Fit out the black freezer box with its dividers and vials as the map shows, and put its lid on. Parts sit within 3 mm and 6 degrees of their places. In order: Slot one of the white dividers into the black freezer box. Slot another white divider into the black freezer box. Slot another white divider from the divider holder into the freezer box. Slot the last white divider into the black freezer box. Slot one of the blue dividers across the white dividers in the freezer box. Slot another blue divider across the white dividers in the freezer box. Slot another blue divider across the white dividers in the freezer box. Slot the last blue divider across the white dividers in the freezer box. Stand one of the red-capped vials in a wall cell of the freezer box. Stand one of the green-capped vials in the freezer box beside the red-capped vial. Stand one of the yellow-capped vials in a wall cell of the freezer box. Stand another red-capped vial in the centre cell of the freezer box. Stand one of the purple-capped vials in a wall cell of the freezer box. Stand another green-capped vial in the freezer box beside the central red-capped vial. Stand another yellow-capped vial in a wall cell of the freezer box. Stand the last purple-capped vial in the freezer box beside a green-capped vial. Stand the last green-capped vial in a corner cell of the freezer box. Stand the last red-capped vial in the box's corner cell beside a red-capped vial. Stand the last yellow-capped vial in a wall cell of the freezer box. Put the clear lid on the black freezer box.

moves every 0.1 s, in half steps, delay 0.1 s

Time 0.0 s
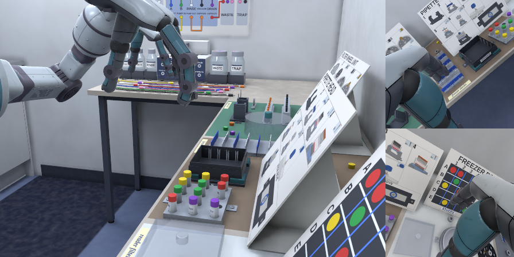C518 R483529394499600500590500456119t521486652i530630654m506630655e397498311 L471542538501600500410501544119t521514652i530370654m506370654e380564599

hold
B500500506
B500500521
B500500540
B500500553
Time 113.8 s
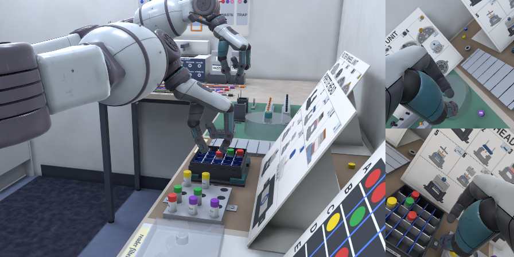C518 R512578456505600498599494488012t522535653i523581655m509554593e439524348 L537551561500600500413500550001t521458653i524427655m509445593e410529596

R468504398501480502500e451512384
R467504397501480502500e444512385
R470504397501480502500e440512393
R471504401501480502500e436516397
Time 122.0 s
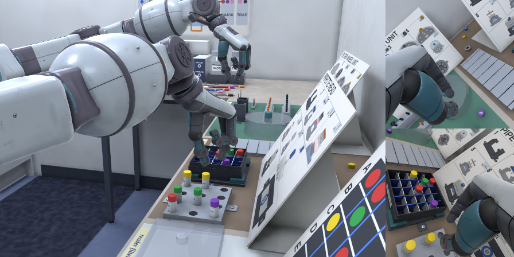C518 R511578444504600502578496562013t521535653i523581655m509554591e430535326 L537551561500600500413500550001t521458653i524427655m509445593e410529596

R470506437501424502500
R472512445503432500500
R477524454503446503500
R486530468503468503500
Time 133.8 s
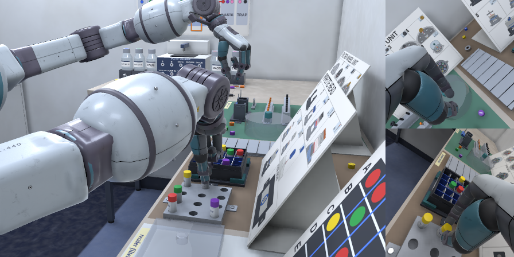C518 R510588449502600505530495595002t521541653i525574654m509554588e434548333 L537551561500600500413500550001t521458653i524427655m509445593e410529596

R500440506t501513496i501488496m500500496e504466507
R500424516m500500496e507456515
R499428545t502513496m500500496e517454535
R498452578501498502500m500500496e528466560
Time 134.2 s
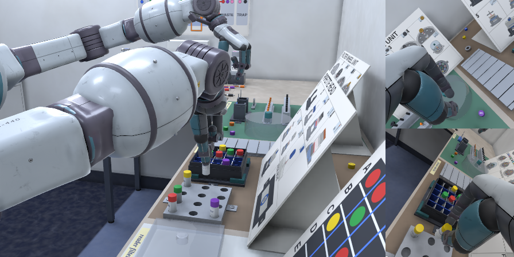C518 R510576451502600505531494595002t521542653i524574655m509554583e435543334 L537550561500600500413500550001t521458653i524427655m509445593e410529596

R500474602m500501497e531474573
R500490611
R499500609
R499500603e525490581
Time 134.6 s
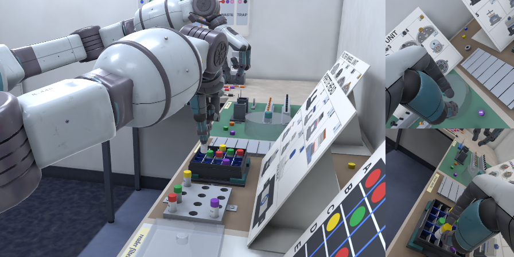C518 R509572471501600505530495595002t521542653i524574655m509555580e441538348 L537551561500600500413500550001t521458653i524427655m509445593e410529596

R499506585e517492567
R499510564
R500514534
R500516513
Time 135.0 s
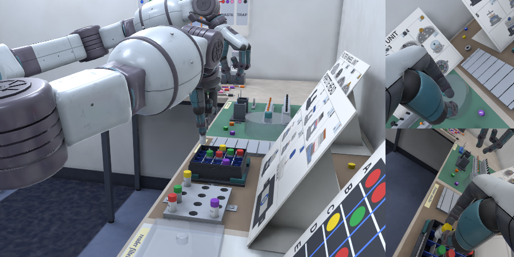C518 R509573487501600505530495595002t521542653i524574655m509555579e445536362 L537551561500600500413500550001t521458653i524427655m509445593e410529596

R502510499
hold
hold
hold
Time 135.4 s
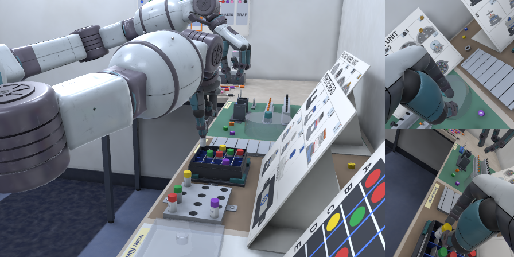C518 R509575487501600506530494595002t521542653i524574655m509555579e445538363 L537551561500600500413500550001t521458653i524427655m509445593e410529596

R498510501499500498500
R498520501497498497500
R498528501497498497500
R500528503
R500530503
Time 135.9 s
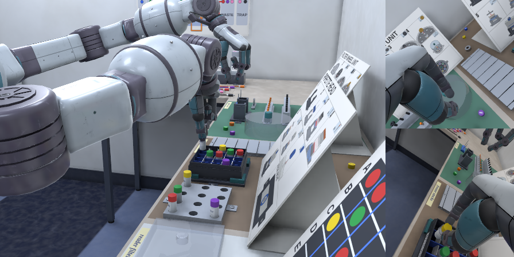C518 R509578488503600504529495596002t521542653i524574655m509555579e445539363 L537551561500600500413500550001t521458653i524427655m509445593e410529596

R500530500e499508496
R500532500e499508496
R502528499e499510496
R500524500e500514500
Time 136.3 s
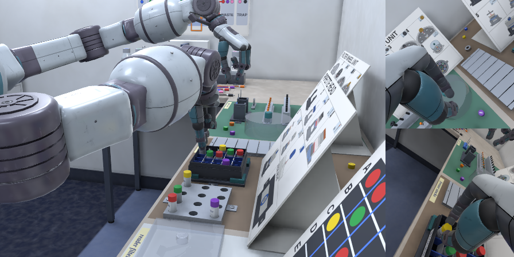C518 R509585488503600504529495596002t521542653i524574655m509555579e445542363 L537551561500600500413500550001t521458653i524427655m509445593e410529596

R500514500t502509497i501491497m500500499e500508500
R500506500t501503499i501497499m500500499e500504500
R500504500t500499500i500501500m500500501e500502500
Rm500500501e500502500
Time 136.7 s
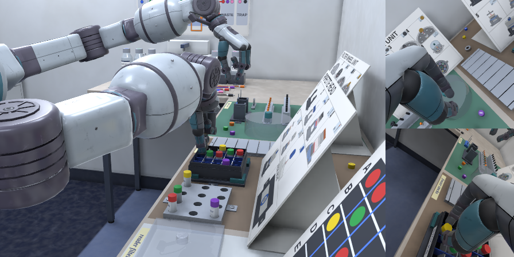C518 R509587488503600504529495596004t521541653i524575655m509555579e445543363 L536551561500600500413500550001t521458653i524427655m509445593e410529596

Rt500499500
Rt500499500i500501500
Rt500497500i499503500
hold
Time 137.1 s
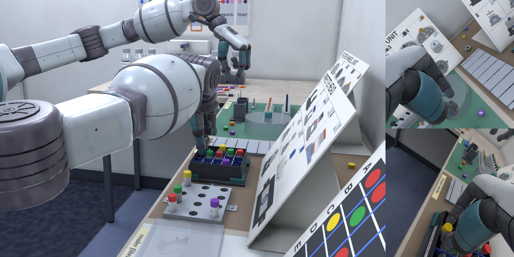C518 R509588488503600504529495596006t521539653i524576655m509555580e445543363 L537551561500600500413500550001t521458653i524427655m509445593e410529596

Rm500500502
Ri500501500m500498505
Ri500501500m500497506
Rm500497506
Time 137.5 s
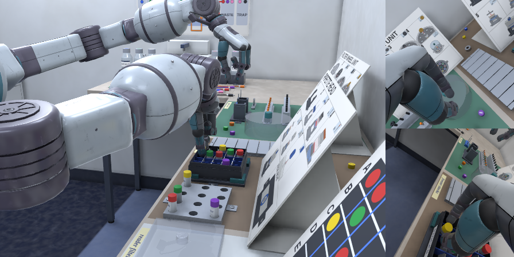C518 R509588488503600504529495596009t521537653i523579655m509555582e445543363 L537551561500600500413500550001t521458653i524427655m509445593e410529596

Rm500501507
hold
Rm500502504
hold
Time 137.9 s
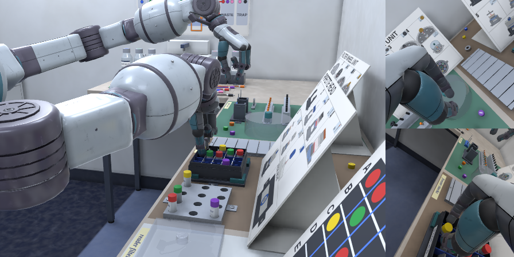C518 R509588488503600504529495596009t521537653i523579655m509554591e445543363 L537551561500600500413500550001t521458653i524427655m509445593e410529596

R500490500497502500500m500500502
R499472498
R500454484500516500500t500498501i499502500
R502448459500538500500
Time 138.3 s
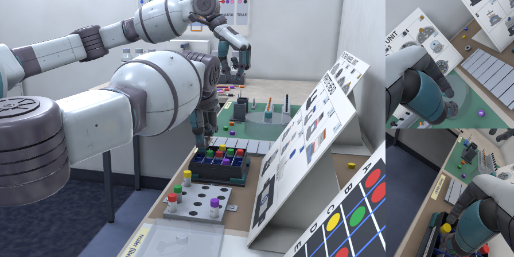C518 R509584488503600503530496595009t521537653i523580655m509554593e445540362 L537551561500600500413500550001t521458653i524427655m509445593e410529596

R504456428500558500500
R503476402502568499500e468432414
R503496387503572500500e462446406
R505502383503572500500e462454419
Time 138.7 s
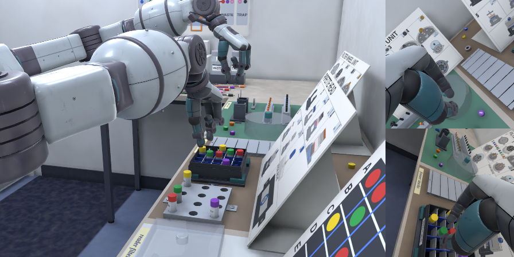C518 R510577475504600502561496579012t521535654i523581655m509554593e441530351 L537551561500600500413500550001t521458653i524427655m509445593e410529596

R506504384501572502500e466468432
R506500384500572500500e466466442
R503506384500572500500e470476449
R506502384500574500500e475478461
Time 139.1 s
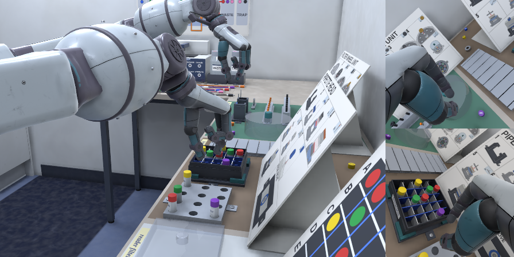C518 R511578448505600501594495535012t521535654i523581655m509554593e432521332 L537551561500600500413500550001t521458653i524427655m509445593e410528596

R506504384498574501500e478482469
R508504386498572501500e482482476
R506510400498562501500e486490480
R503522424498546501500e492504488
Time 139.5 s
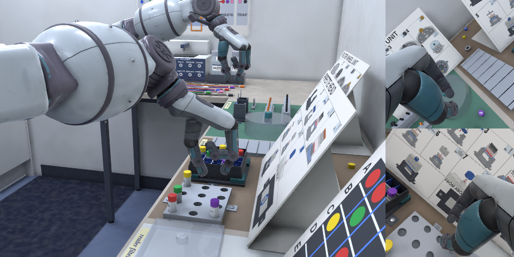C518 R512578428505600500599495491012t521535654i523581655m509554593e428519327 L537550561500600500413500550001t521458653i524427655m509445593e410529596

R502528453498526501500e498506494
R502526480e500510497
R500516497498502501500
hold
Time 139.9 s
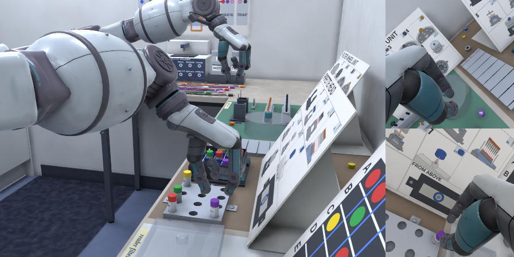C518 R513583417505600499595495469012t521535654i523581655m509554593e427521324 L537551561500600500413500550001t521458653i524427655m509445593e410529596

hold
hold
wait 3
R500502500
hold
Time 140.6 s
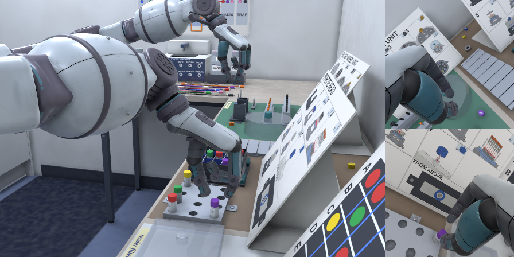C518 R513584417505600499595495469012t521535654i523581655m509554593e427521325 L537551561500600500413500550001t521458653i524427655m509445593e410529596

hold
hold
R497514500
R494526500499500498500
R492530499
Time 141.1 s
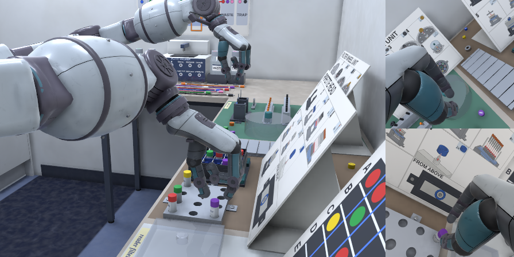C518 R512585417505600499595495469012t521535654i523581655m509554593e427521325 L537551561500600500413500550001t521458653i524427655m509445593e410529596

R494520500
R497510500
hold
hold
